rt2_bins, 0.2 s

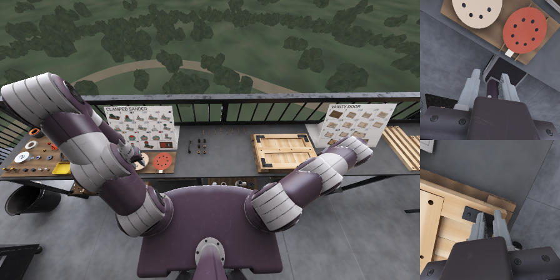R 335 -695 59, 8 -16 -98, -87 -49 1, 15. L 298 356 192, -1 0 -100, 34 -94 0, 34. Base. Camera 12 -5 870, 53 -1 -85, -3 -100 0

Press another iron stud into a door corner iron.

0 128 128 127 128 128 128 254 128 128 128 128 128 128 163 128 128 128
